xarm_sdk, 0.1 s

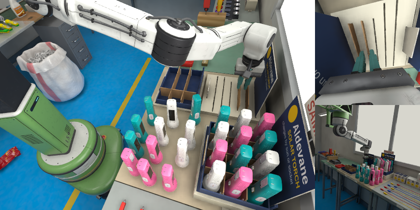R 953 -38 69, 1 -1 -100, -93 36 -1, 16. Base. Camera 614 -548 630, -5 63 -78, 99 -6 -11
arm.set_servo_cartesian([952.8, -38.4, 69.1, -179.5, -0.2, -111.2])
arm.set_gripper_position(144)
base.move(0.0, 0.0, 0.0)

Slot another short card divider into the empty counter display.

arm.set_servo_cartesian([952.3, -37.8, 50.6, -179.5, -0.2, -111.2])
